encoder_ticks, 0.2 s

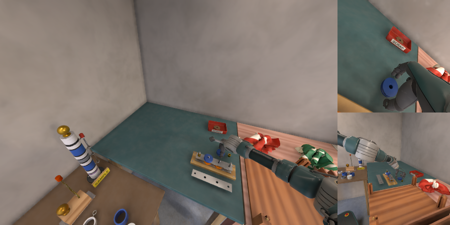R joints 57 58 -78 82 39 -51 67, 609 -366 805, -1 0 -100, 91 -42 -1, 64, tips 15 7 125, 24 86 126, 6 86 126, -10 41 66, -21 39 60. Torso joints 715. Base. Camera 142 -7 1454, 82 -1 -57, -2 -100 0
2693,2710,1158,2986,2492,1463,2814,64,15,7,125,24,86,126,6,86,126,-10,41,66,-21,39,60,715,0,0,2048

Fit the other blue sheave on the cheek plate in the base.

2685,2703,1157,2976,2484,1473,2820,64,15,8,125,24,86,126,6,86,126,-10,41,65,-21,39,60,715,0,0,2048
